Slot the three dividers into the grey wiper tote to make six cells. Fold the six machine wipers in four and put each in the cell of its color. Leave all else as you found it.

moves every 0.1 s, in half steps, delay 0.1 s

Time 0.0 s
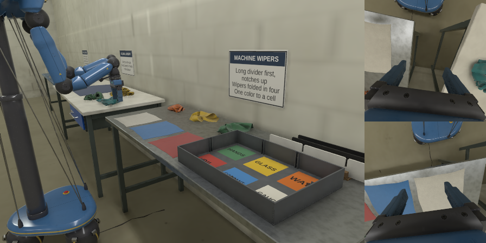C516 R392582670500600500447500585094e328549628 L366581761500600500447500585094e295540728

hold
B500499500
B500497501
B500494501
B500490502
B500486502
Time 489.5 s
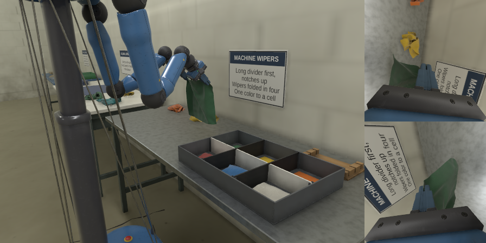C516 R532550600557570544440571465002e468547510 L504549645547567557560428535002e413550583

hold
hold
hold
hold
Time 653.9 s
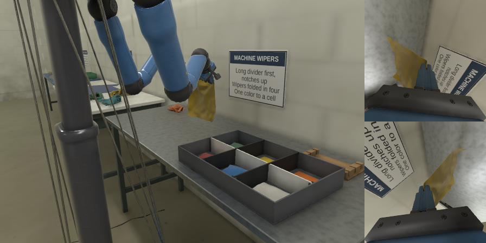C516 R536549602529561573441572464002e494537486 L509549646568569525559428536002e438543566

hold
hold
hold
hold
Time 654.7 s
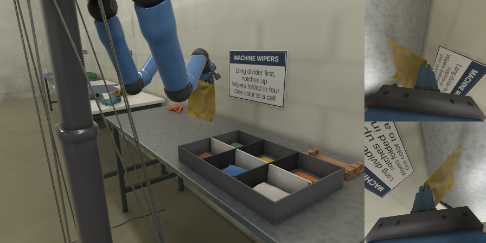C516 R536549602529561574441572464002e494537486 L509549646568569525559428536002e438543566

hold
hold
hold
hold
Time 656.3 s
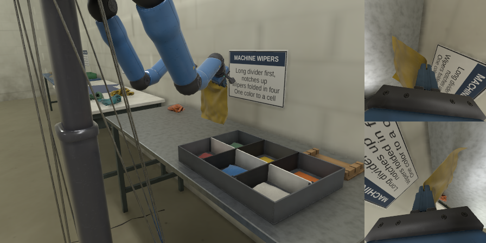C516 R555556606528561575441572464002e504530491 L528556651568569525560428536002e447538572

R510524497501500502500 L510522500
R497528493 L496528495
R487532490 L484534490
R477534490 L476534489
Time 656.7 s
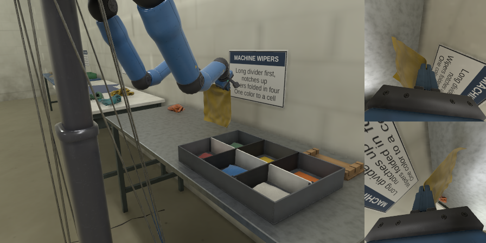C516 R557562606527560575440572464002e504531490 L530562651568569525560428536002e446539570

R470534491 L471532490
R465530492 L467530494
R464528493498500501500 L463530496498500501500
R463528496 L463528496
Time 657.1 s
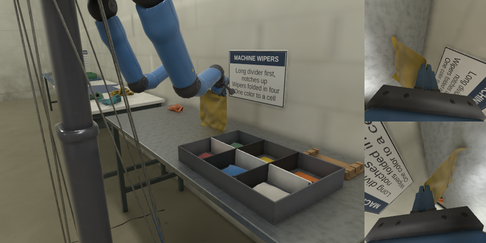C516 R550569604527560575440572464002e500535487 L523569649568569525559428536002e442542566

R462528497500500503500 L461528496498500501500
R461528496 L461526496500500503500
R462526495 L462526495
R461526493 L462526492
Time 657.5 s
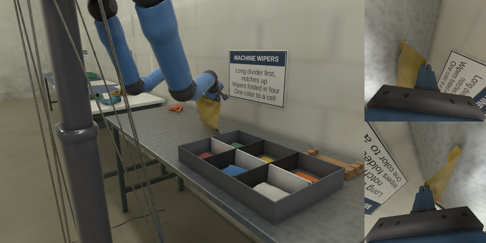C516 R542576603526561575440571464002e496537485 L514575648567570525560430537002e438544563

R461526493 L462526492
R460528492 L461526493
R464526491 L461528490
R464526491498500501500 L464528488
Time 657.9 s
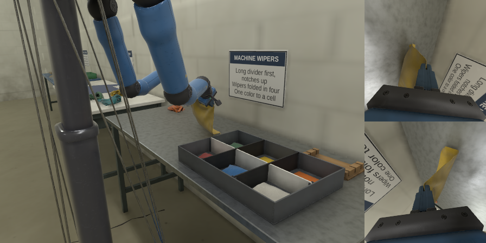C516 R533582601527561575440571464002e492540482 L506582647567570525560429537002e434546559

R466530487 L466530487
R467532485498500501500 L467530488498500501500
R467532485500500503500 L467530485
R467530485500500503500 L469530484500500503500
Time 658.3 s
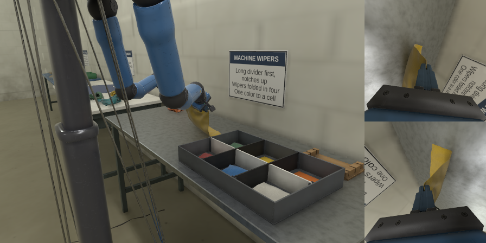C516 R526588599526562574439570463002e489542478 L498588644567571524561430538002e430548554

R468532482497500503500 L468532482498500504500
R469532484 L469532484
R469530484500500503500 L469532484500502503500
R468532482 L469532484500502503500
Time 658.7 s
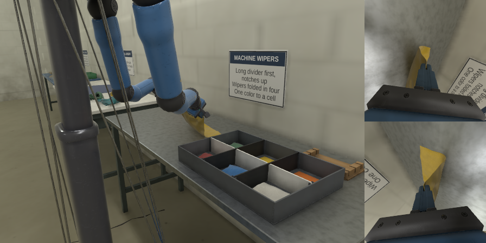C516 R519595595525563573438569462002e486543475 L491595640565572523562432538002e428549550

R469532484500500503500 L468532482498500501500
R469532484498500504500 L468532482498500501500
R468532482497500503500 L468530482498500504500
R468530482497500503500 L469530481497500505500
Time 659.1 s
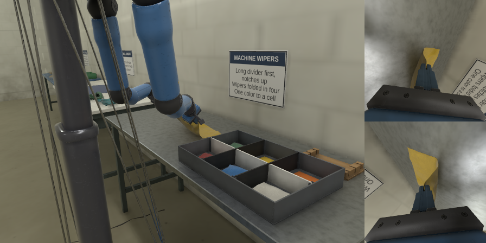C516 R512603591524564573436567462002e484545472 L484603637564573522563433539002e426550546

R468530482497500505500 L469532481498500504500
R469532481497500505500 L468532482498500504500
R466532481497500505500 L468530482497500505500
R466530481498500504500 L466530481497500505500
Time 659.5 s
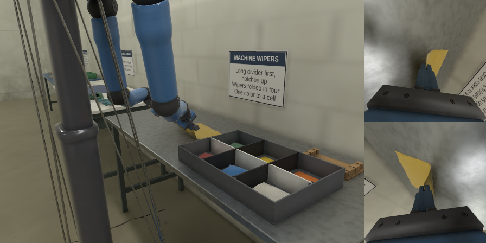C516 R505610588522567571434564460002e482546470 L477610633562576521565436540002e424550543

R468528482498500504500 L468528480498500507500
R468528480497500505500 L468526480
R471522480497500505500 L469522481498500504500
R475518485497498505500 L475518485497500505500
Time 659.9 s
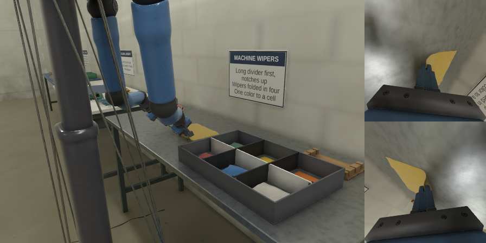C516 R498616583520569570432561459002e480547468 L470616628559578520568439541002e423550540

R481512490 L481512490
R485508491500500503500 L488508492
L493504495498500501500
hold
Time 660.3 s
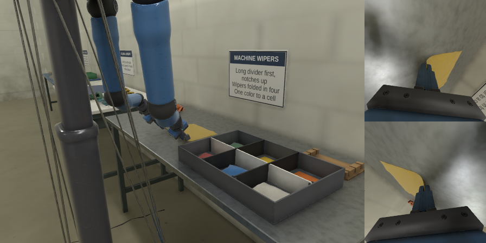C516 R494618581518570569431559458002e480547466 L466618626557580519569441542002e423551539

hold
R500500500
R500500500500500500518 L500498500500500500518
hold
hold
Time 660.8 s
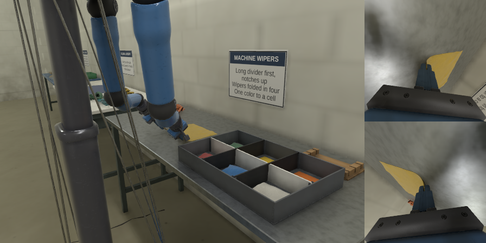C516 R494619581518570569431559458010e480547466 L466618626557580518569441542002e423551539

hold
hold
hold
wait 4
R495494497498500501500 L495494497
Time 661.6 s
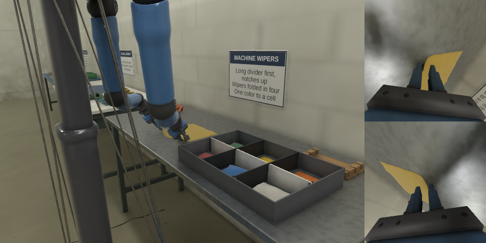C516 R494619581517570569431559458020e480547466 L466618626557580518569441542020e423551539

R489486493497500503500 L491488495500500503500
R487478490497500505500 L487480490497500505500
R487470490495500507500 L487470490496500508500
R492460491495500509500 L491460492499498511500
